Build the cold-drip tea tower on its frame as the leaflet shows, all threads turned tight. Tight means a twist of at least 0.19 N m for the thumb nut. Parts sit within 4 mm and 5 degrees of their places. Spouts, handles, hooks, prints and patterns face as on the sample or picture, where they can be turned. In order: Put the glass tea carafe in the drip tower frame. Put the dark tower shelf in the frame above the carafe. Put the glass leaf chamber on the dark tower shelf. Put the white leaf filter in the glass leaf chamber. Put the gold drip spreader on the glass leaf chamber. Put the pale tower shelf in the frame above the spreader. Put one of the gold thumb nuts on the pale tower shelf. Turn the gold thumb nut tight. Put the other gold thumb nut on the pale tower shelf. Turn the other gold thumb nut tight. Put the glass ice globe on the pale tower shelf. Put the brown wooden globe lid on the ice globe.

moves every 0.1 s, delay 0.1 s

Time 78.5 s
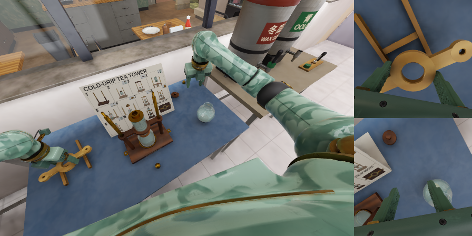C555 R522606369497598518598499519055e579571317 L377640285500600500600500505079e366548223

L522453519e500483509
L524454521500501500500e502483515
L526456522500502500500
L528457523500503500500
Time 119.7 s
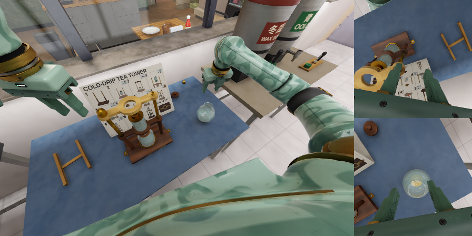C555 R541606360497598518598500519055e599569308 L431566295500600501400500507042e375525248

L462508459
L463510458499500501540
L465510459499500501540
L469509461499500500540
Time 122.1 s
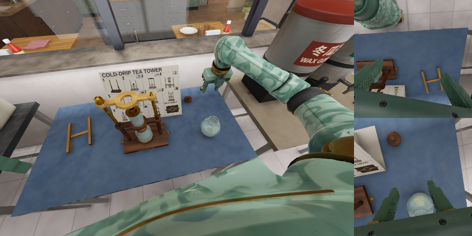C555 R541606360497598518598499519055e599569312 L404571264500600501400500507110e368533202

B499445565
B499448561
B499452556
B499458550
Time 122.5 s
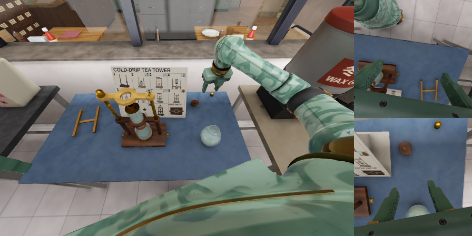C555 R541606360497598518598499519055e599569308 L404571264500600501400500507110e365533205

B499463543
B499470536
B499477527
B499485518
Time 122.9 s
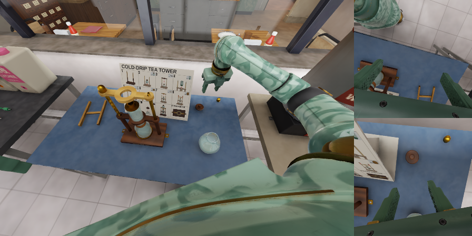C555 R541606360497598518598500519055e599569308 L404571264500600501400500507110e365533205

B499492509
hold
hold
hold
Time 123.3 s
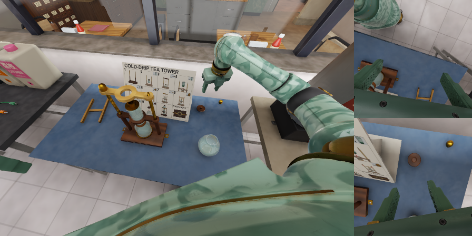C555 R541606360497598518598499519055e599569308 L404571264500600501400500507110e365533205

hold
R506505503
R512512507501501500500
R519522512503501501500
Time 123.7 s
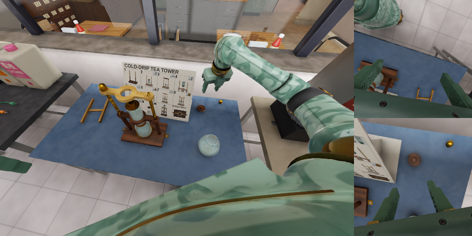C555 R542607360497598518598499519055e599569308 L404571264500600501400500507110e365533205

R525529517504502501500
R530533520505503501500
R532535521505503501500
R533535522506503501500
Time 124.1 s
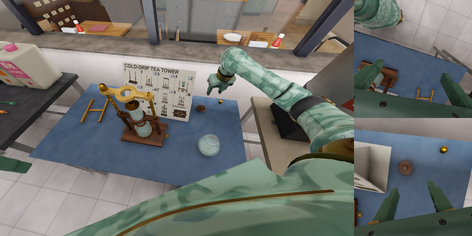C555 R553620368497597523599500516055e603575301 L404571264500600501400500507110e365533205

R533535522507503501500
R533536522507503501500
R532535522506503501500
R530533521505503501500
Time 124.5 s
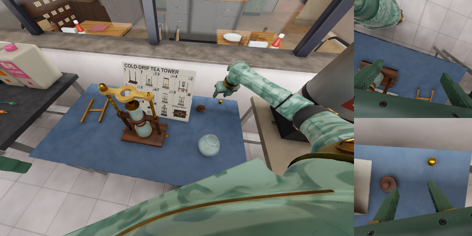C555 R567636377496595532599500512055e604579297 L404571264500600501400500507110e365533205

R528530519505502500500
R521524514504501500500
R514515509
R507507504
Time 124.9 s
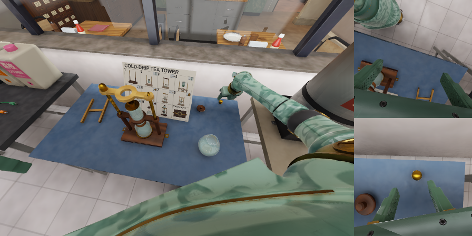C555 R578647384497593536600500509055e601582297 L404571264500600501400500507110e365533205

R503502502501501500500
hold
hold
R499506502
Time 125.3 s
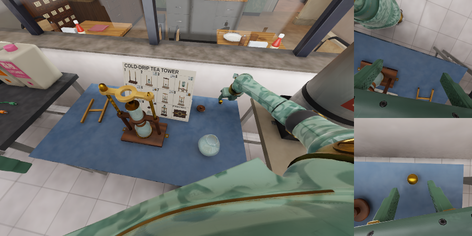C555 R579648385497593537600500509055e601582297 L404571264500600501400500507110e365533205

R498514505
R498520508
R499522509
R499518507
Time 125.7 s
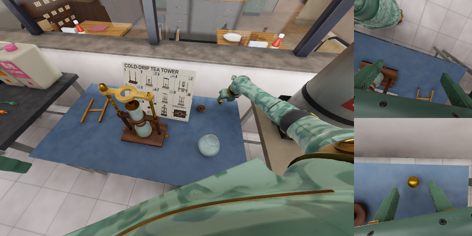C555 R578654387497593537600500509055e597584299 L404571264500600501400500507110e365533205

R499513505
R500506503
R500503501
hold
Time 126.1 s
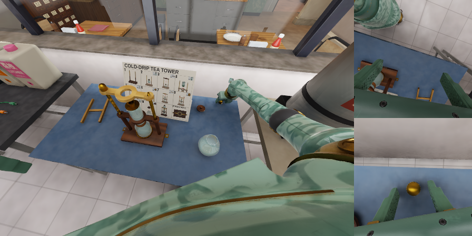C555 R578660389497593537600500509055e592585301 L404571264500600501400500507110e365533205

hold
R500499500500500500460
R500500500500500500460
R500500500500500500460
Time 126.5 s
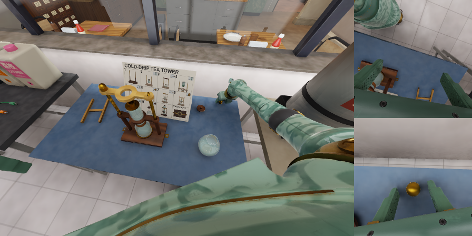C555 R578660389497593537600500509032e591586302 L404571264500600501400500507110e365533205

R500500500500500500475
hold
hold
R500493499
R499484499500499500500
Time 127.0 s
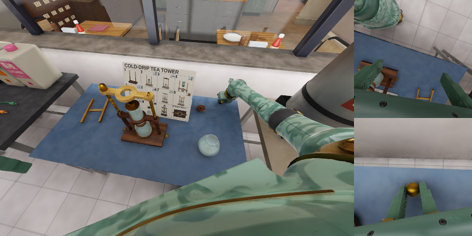C555 R578660389497593537600500509025e591586302 L404571264500600501400500507110e365533205

R496474497500496500500
R491467493500493500500
R485459488500489500500
R478455484500486500500
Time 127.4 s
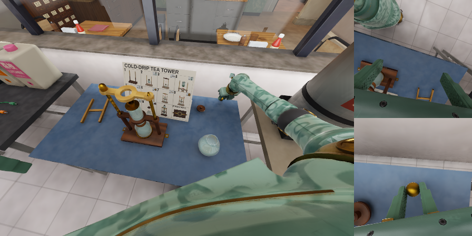C555 R574646387494593537598499518025e599582299 L404571264500600500400500507110e365533205

R473454481500483500500
R470454480500482500500
R468456480499481500500
R467459479499480500500
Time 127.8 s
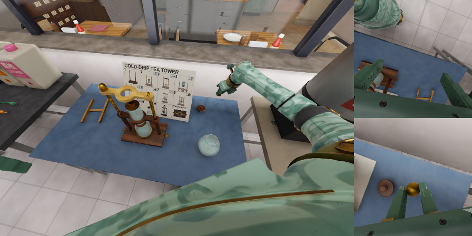C555 R564629380486593535592499539025e605577297 L404571264500600500400500507110e365533205

R468461480500480500500
R468463480500480500500
R467464480499480500500
R467466480499480500500
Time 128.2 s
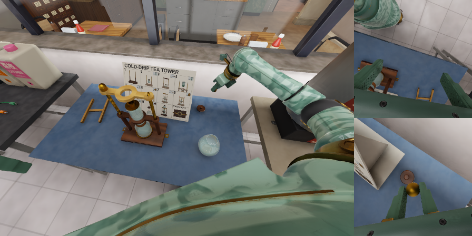C555 R550613372477593530578499563025e607572299 L404571264500600500400500507110e365533205

R467467481500480501500
R467468480500480501500
R466469480500480500500
R466470480500480500500
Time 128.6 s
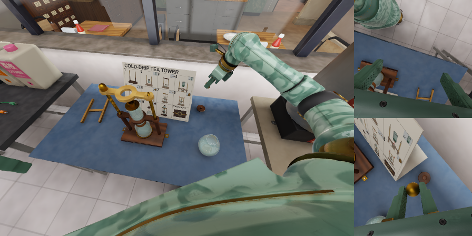C555 R536600364469593522557500582025e605568304 L404571264500600500400500507110e365533205

R465471481500480500500
R465472480500481500500
R464473479500481500500
R463474479500481500500
